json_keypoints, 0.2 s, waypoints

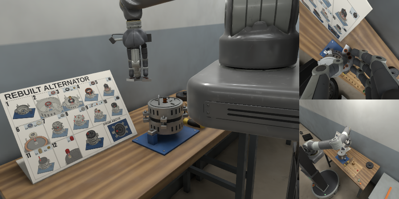R 521 -258 246, 0 0 -100, 45 -89 0, 15, tips 0 -17 176, 30 15 178, 0 21 177, -30 15 179. Base. Camera 21 530 433, 47 -82 -31, -88 -48 -7
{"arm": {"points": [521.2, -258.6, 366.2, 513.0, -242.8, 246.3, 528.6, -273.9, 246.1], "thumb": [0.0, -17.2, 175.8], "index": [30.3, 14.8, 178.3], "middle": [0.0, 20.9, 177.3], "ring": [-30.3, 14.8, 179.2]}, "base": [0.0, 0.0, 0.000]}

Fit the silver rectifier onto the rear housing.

{"arm": {"points": [488.6, -241.8, 366.2, 479.8, -237.4, 246.2, 498.0, -245.8, 246.2], "thumb": [0.0, -8.2, 172.1], "index": [30.3, 9.0, 175.9], "middle": [0.0, 19.4, 176.8], "ring": [-30.3, 7.2, 176.5]}, "base": [0.0, -0.2, 0.000]}
